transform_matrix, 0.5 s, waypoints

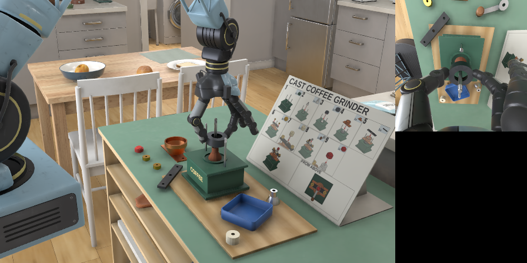R 691 156 951, 0 0 -100, 97 -23 0, 49, tips 0 -38 175, 30 106 171, 0 35 178, -30 106 171. Camera -69 -703 1445, 58 71 -39, 78 -63 0
matrix: 0.227 0.974 0.000 0.691 0.974 -0.227 -0.002 0.156 -0.002 0.001 -1.000 0.951; gripper: 0.049; thumb: 0.000 -0.038 0.175; index: 0.030 0.106 0.171; middle: 0.000 0.035 0.178; ring: -0.030 0.106 0.171

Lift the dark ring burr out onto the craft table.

matrix: 0.227 0.974 -0.003 0.691 0.974 -0.227 -0.003 0.157 -0.004 -0.002 -1.000 1.033; gripper: 0.000; thumb: 0.000 -0.012 0.168; index: 0.030 0.098 0.175; middle: 0.000 -0.003 0.165; ring: -0.030 0.095 0.176
